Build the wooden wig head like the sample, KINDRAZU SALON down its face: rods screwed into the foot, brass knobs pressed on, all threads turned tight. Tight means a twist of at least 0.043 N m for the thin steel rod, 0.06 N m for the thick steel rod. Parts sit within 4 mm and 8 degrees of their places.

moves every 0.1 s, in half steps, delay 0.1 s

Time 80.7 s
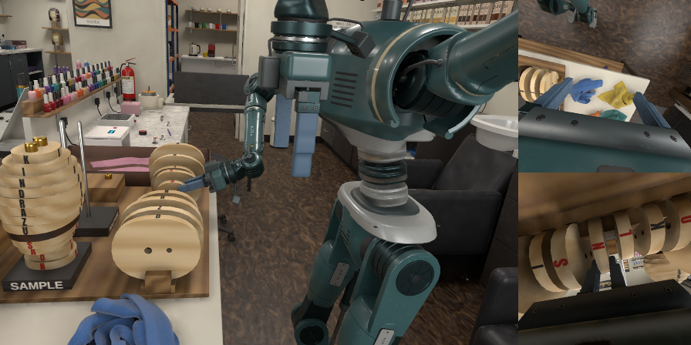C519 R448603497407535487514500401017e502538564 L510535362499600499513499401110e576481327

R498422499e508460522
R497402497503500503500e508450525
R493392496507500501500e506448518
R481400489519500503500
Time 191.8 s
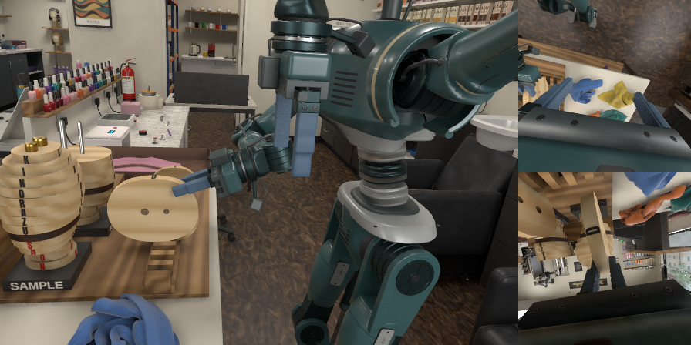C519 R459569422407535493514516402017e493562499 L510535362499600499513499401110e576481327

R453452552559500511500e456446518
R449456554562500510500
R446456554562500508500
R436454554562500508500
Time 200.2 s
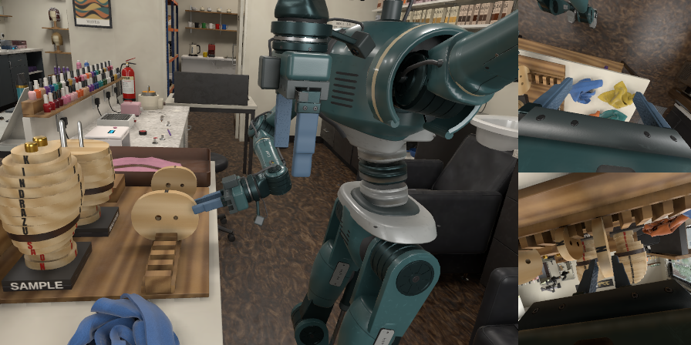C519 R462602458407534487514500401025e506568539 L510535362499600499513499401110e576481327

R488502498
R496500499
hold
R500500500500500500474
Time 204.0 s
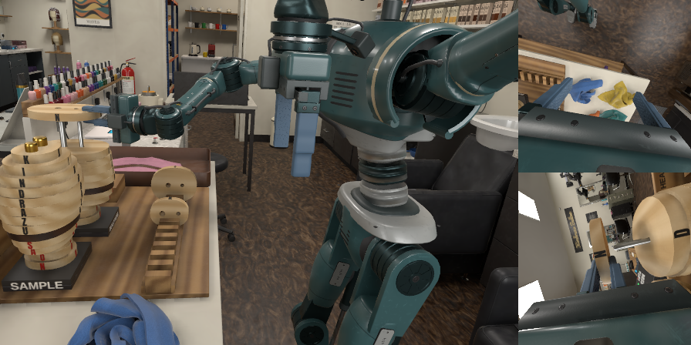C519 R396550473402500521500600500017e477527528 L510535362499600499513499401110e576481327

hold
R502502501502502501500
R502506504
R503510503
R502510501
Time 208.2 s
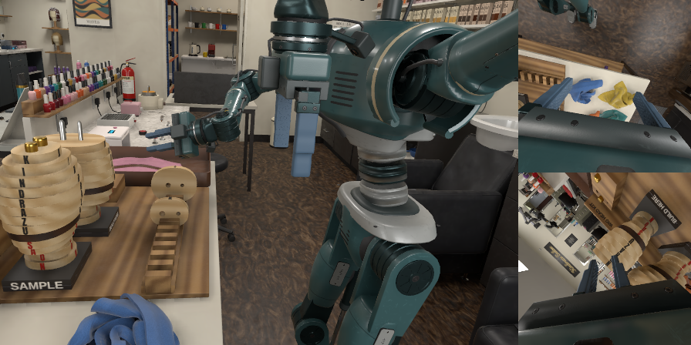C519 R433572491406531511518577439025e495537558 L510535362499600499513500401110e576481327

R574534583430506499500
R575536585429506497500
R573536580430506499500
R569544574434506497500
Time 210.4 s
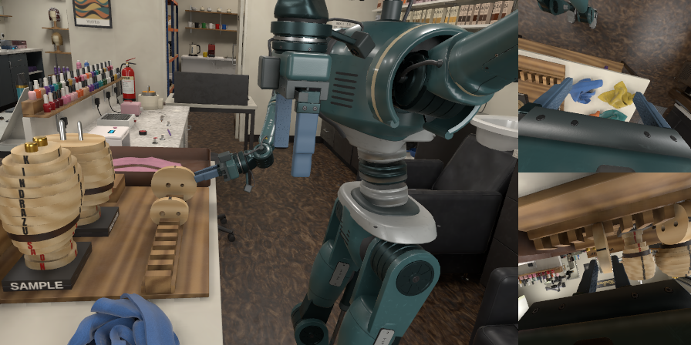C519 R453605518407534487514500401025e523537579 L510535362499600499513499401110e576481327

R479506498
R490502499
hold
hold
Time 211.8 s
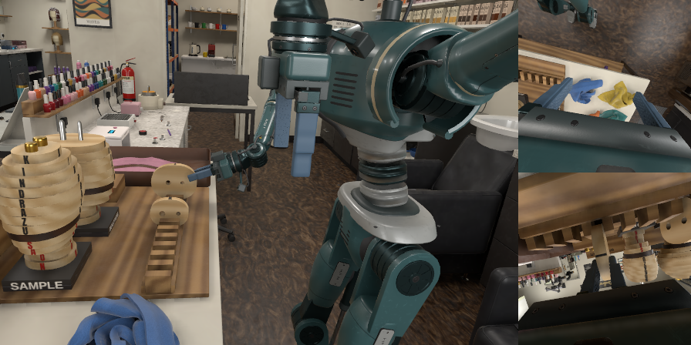C519 R450601517407534487514500401017e523535579 L510535362499600499513499401110e576481327

R489414491512500502500
R477408483523500504500
R462414471537500505500e468490488
R451426461549500507500
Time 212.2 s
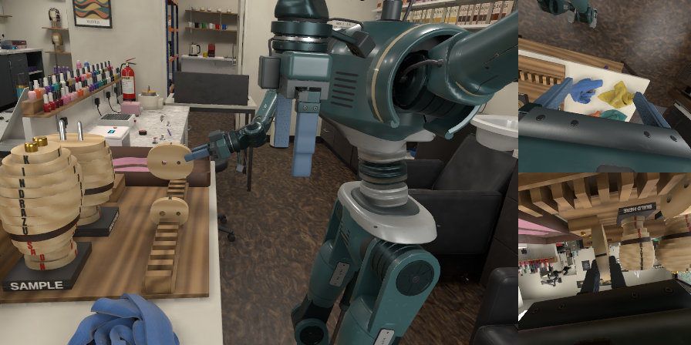C519 R446583514406534492514516402017e522530580 L510535362499600499513499401110e576481327

R444430452558500509500
R442436451562500508500
R439434451563500509500
R439434451563500509500e417498437
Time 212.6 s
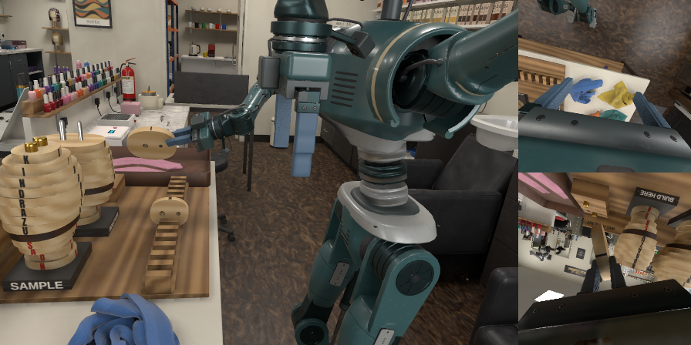C519 R434569504404529506512556418017e507533570 L510535362499600499513499401110e576481327

R439434451563500509500
R439432448563500509500
R440434450563500509500
R439438448562500508500e440472431
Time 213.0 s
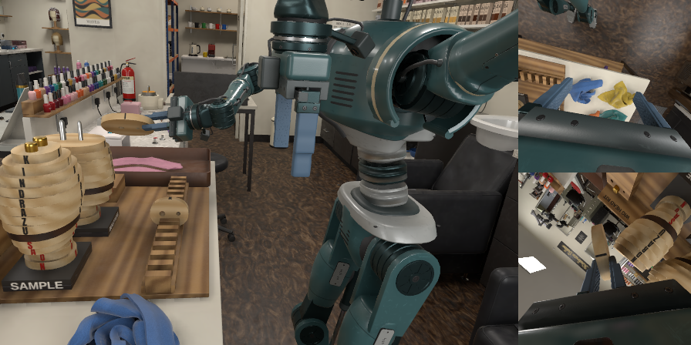C519 R421555493403517517507587451017e491531556 L510535362499600499513499401110e576481327

R437448447556500508500e446468431
R435462447547500506500
R432484447539500504500
R430500449530500505500
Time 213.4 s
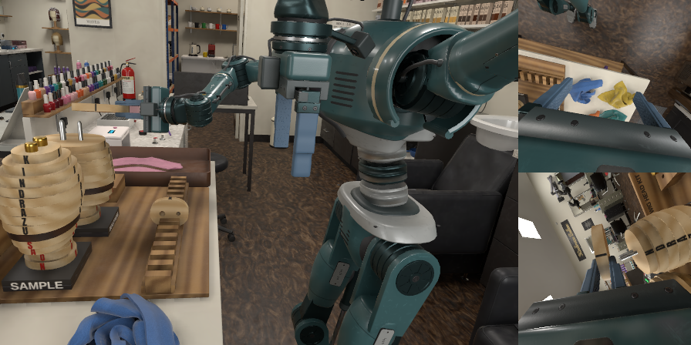C519 R407547482402505521502599485017e481526541 L510535362499600499513499401110e576481327

R437510454523498504500
R447512460517498501500
R462512473510498501500
R477508483507500501500
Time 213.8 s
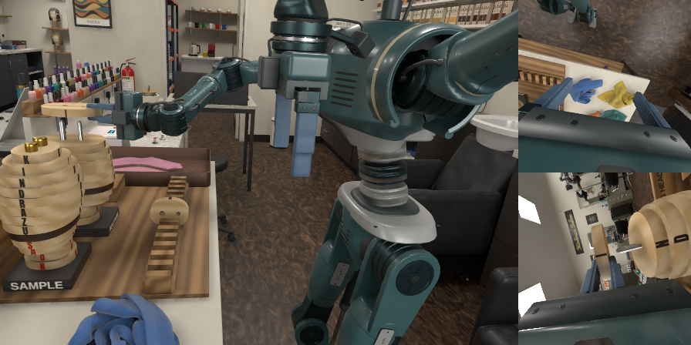C519 R395549474402500521500600499017e477527529 L510535362499600499513499401110e576481327

R490506494
hold
hold
hold
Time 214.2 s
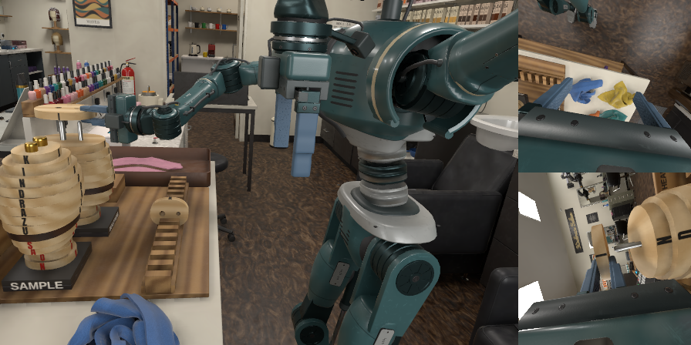C519 R394550473402500521500600500017e477527527 L510535362499600499513499401110e576481327

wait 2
R502502501499498502500
R503506503500496500500
R503510503
R502510501e500498500
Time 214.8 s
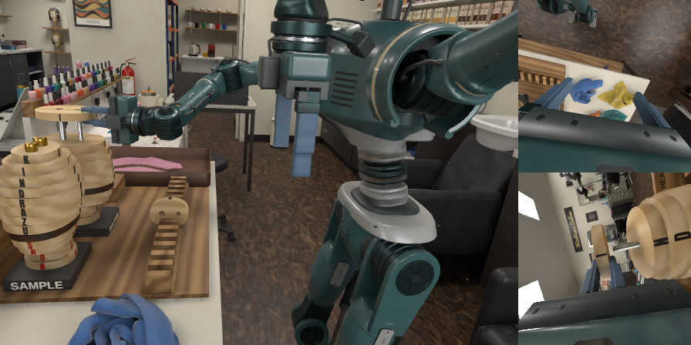C519 R395551473402500520500600500017e477528529 L510535362499600499513499401110e576481327

R500510500
R500508500
R502510501
R500510500
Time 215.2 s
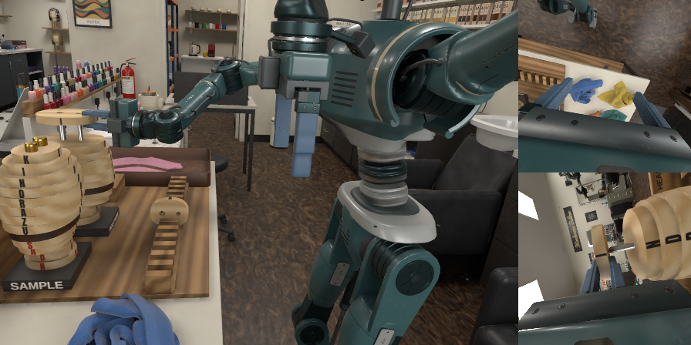C519 R395553473402500520500600500017e477528528 L510535362499600499513499401110e576481327

R500510500
R500510500
hold
R500502500
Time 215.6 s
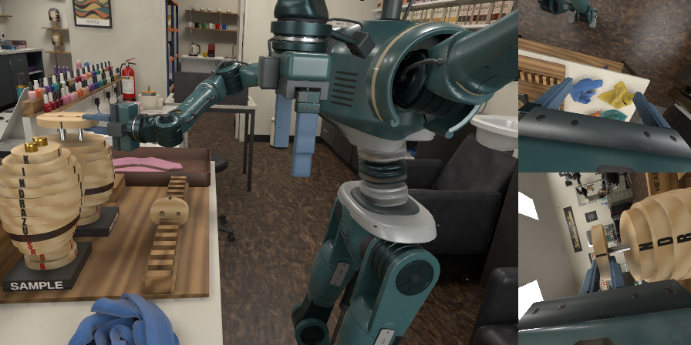C519 R395555474402500520500600500017e478529528 L510535362499600499513499401110e576481327

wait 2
R500504500
R500510500499500502510
R500514500500500500508
R500514500
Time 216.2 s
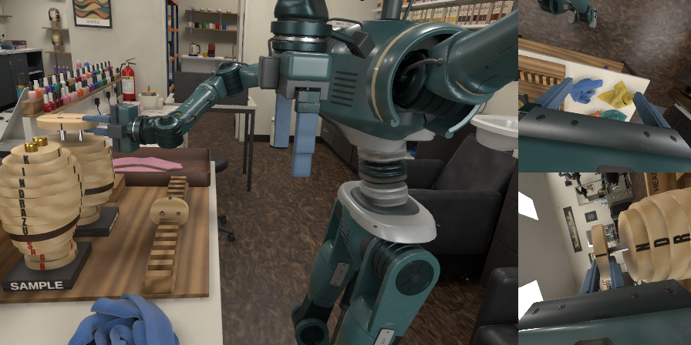C519 R395557474402500520500600500022e478530527 L510535362499600499513499401110e576481327

R500514500
R501514498500500497500
R504510498498500490500
R508506496496500481500
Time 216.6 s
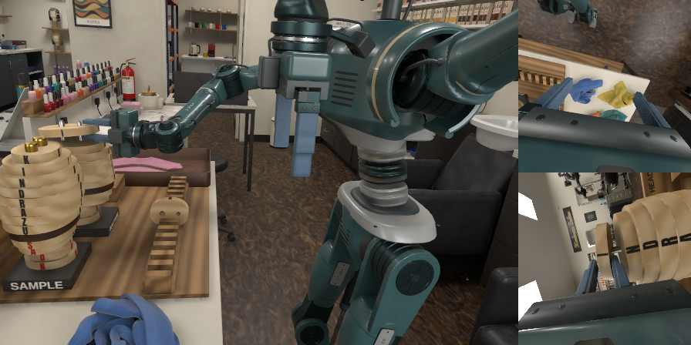C519 R395559473402502520502600500025e478531527 L510535362499600499513499401110e576481327

R510502498495500478500
R511500499496500481500
R518498497496500489500e499486510
R525498495498500496500
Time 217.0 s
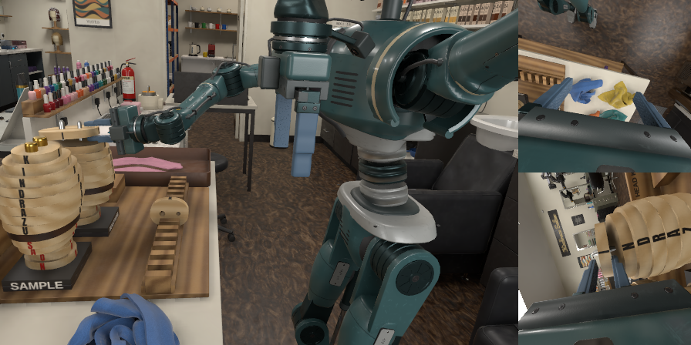C519 R397560473403517520516599497025e478529529 L510535362499600499513499401110e576481327

R526498494
R522498495
R513500498
hold
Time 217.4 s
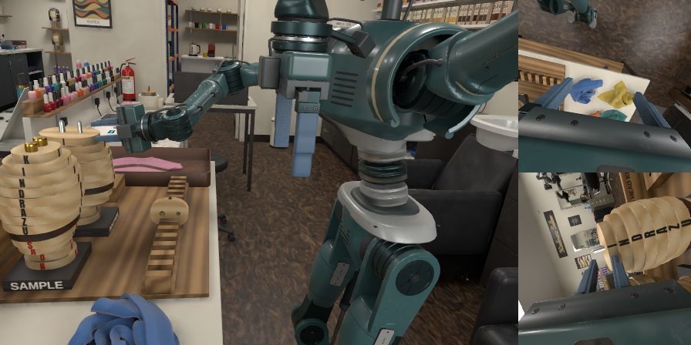C519 R402560472403517519517598496025e478529530 L510535362499600499513499401110e576481327

hold
hold
R517498499498500499500
R535496496494500500500
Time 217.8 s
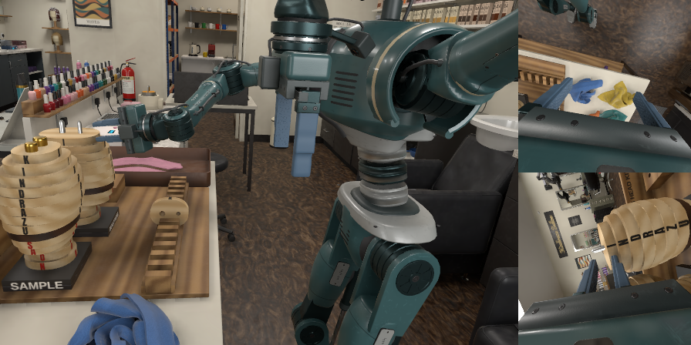C519 R404560472404518519517598496025e478529530 L510535362499600499513499401110e576481327

R556500495484502500500
R571508497472502500500
R577520502457504498500e517526530
R573534510444506498500e523534535
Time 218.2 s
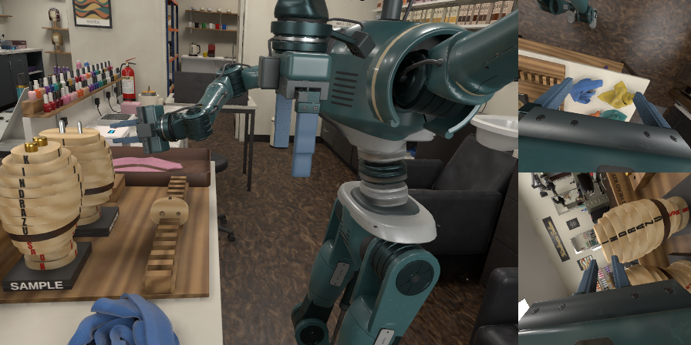C519 R417562472404522517518596477025e481533535 L510535362499600499513499401110e576481327

R569540511439506498500e529540540
R572544511436506498500e536546544
R572542511437506497500e539544544
R571542513436506495500e543542545
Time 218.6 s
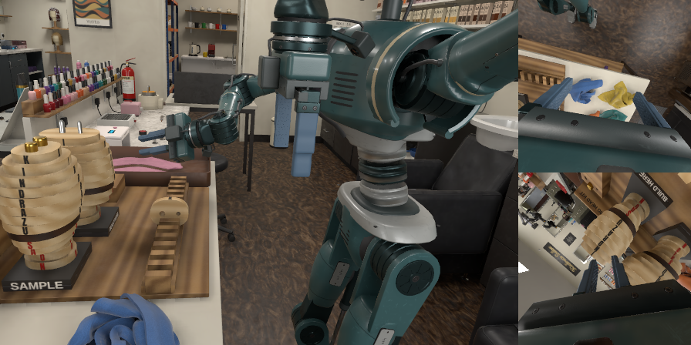C519 R432570474405531509518575436025e488542544 L510535362499600499513499401110e576481327

R571542513434506497500e548542543
R570540510436506498500e550538543
R570542510439506498500e554536541
R568546510439506498500e556532539
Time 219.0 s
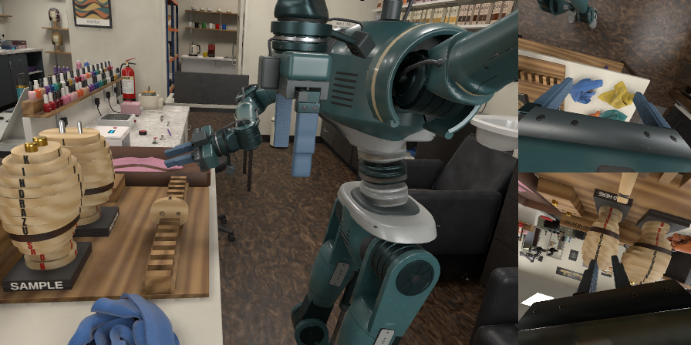C519 R447579476406535497517538409025e498550553 L510535362499600499513499401110e576481327

R556554508447504497500
R546562508457504498500
R533566504469504500500
R521564502479502500500
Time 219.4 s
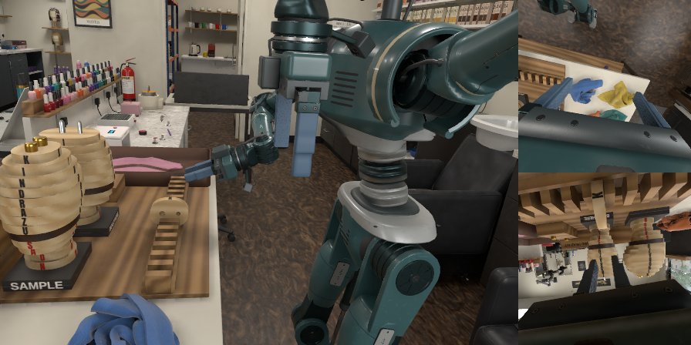C519 R457591478407534489514506401025e508556558 L510535362499600499513499401110e576481327

R511550499487500500500
R506530500
R503514500498500499500e497500497
hold
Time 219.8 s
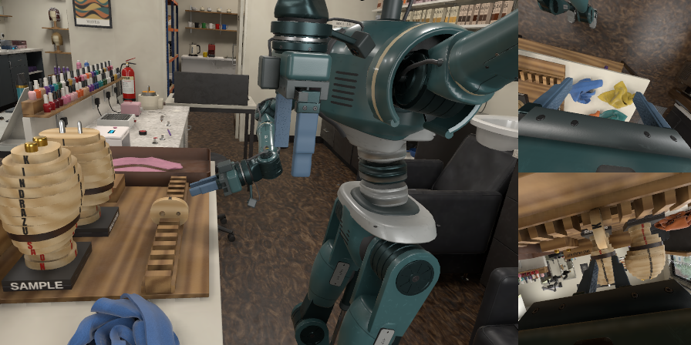C519 R459598478407534487514500401025e511559558 L510535362499600499513499401110e576481327

hold
R497510500
R494522500
R487536500
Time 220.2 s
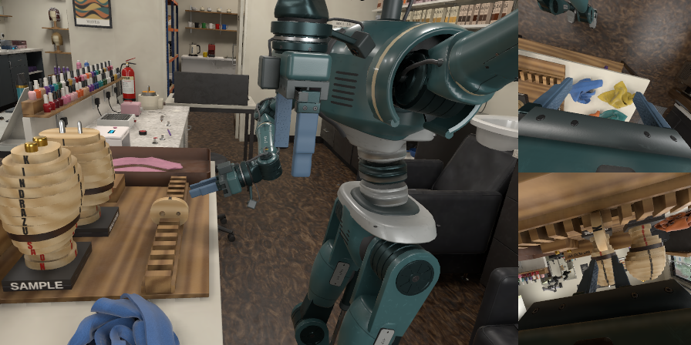C519 R459601478407534487514500401025e510559557 L510535362499600499513499401110e576481327

R479540498
R470534495
R464524496
R469514497
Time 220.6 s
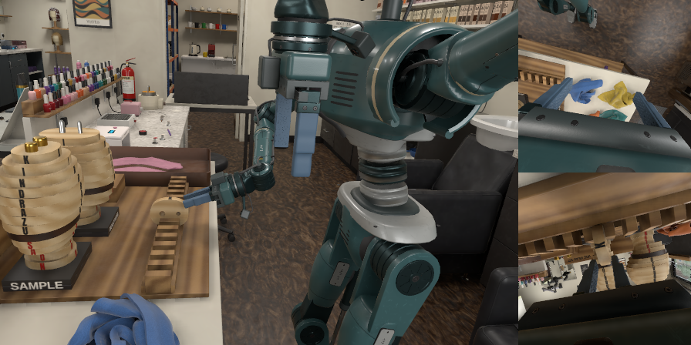C519 R453608477407534487514500401025e510561554 L510535362499600499513499401110e576481327

R480506496
R490502497
hold
hold
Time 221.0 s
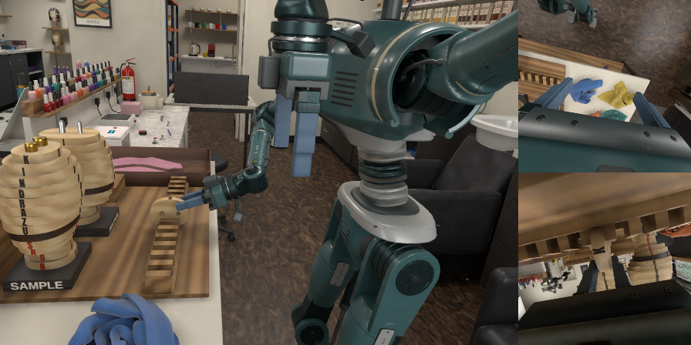C519 R450609477407534487514500401025e509561553 L510535362499600499513499401110e576481327

R502500501500500500475
hold
hold
R500500500
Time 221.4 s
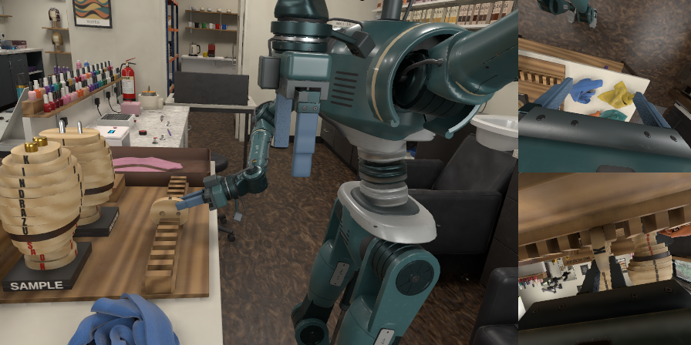C519 R450608477407534487514500401017e509561554 L510535362499600499513499401110e576481327

Re493496499
hold
hold
hold
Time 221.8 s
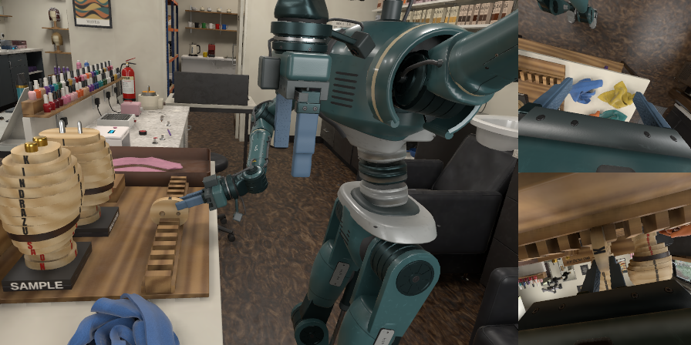C519 R450608477407534487514500401017e508561553 L510535362499600499513499401110e576481327

R500488500
R500472500
R500446500
R498424499
